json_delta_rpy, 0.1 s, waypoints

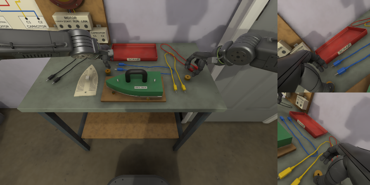R 543 -223 72, 0 23 -97, 96 28 6, 36, tips 12 15 105, 20 64 106, 6 63 106, -8 33 55, -18 33 50. L 590 129 76, 11 -15 -98, -99 3 -12, 35, tips 13 -15 104, 20 -63 106, 5 -63 105, -9 -34 55, -18 -33 50. Base. Head 0 52. Camera 129 0 452, 61 0 -79, 0 -100 0

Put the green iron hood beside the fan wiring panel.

{"right": {"position": {"x": -39.7, "y": 12.6, "z": 62.4}, "rotation": {"roll": 13.7, "pitch": -4.6, "yaw": 4.0}, "grip": 0.45, "thumb": {"thumb_x": -0.1, "thumb_y": 0.2, "thumb_z": 0.0}, "index": {"index_x": -0.1, "index_y": -0.9, "index_z": -0.1}, "middle": {"middle_x": 0.2, "middle_y": 0.7, "middle_z": 0.0}, "ring": {"ring_x": 0.0, "ring_y": -0.1, "ring_z": 0.0}, "little": {"little_x": 0.2, "little_y": 0.0, "little_z": 0.1}}, "left": {"position": {"x": -27.5, "y": -65.0, "z": 46.5}, "rotation": {"roll": 1.9, "pitch": -18.9, "yaw": -6.8}, "grip": 0.44, "thumb": {"thumb_x": -0.8, "thumb_y": 0.3, "thumb_z": 0.0}, "index": {"index_x": 0.0, "index_y": -0.5, "index_z": 0.0}, "middle": {"middle_x": 0.0, "middle_y": -0.1, "middle_z": 0.0}, "ring": {"ring_x": -0.1, "ring_y": 0.1, "ring_z": -0.6}, "little": {"little_x": 0.2, "little_y": 0.0, "little_z": 0.1}}, "base": {"forward": 0.1, "left": 0.1, "turn_left": 0.0}, "head": {"pan": -0.2, "tilt": -0.1}}
